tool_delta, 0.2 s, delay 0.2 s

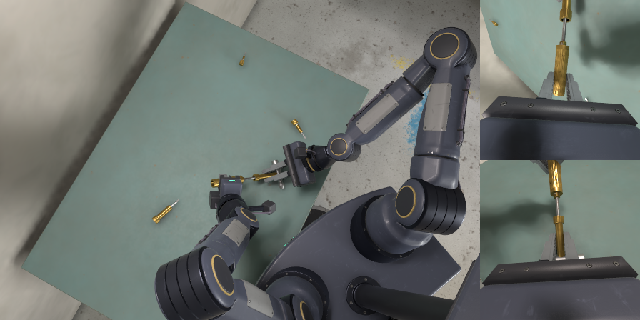R 78 1178 229, -80 56 -20, -24 1 97, 14. L -43 1114 196, -18 80 57, -11 56 -82, 21. Base. Camera 1212, 0 97 22, 100 0 0

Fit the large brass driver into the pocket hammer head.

R499500501500500500487 L518502507501501499479 B500500500
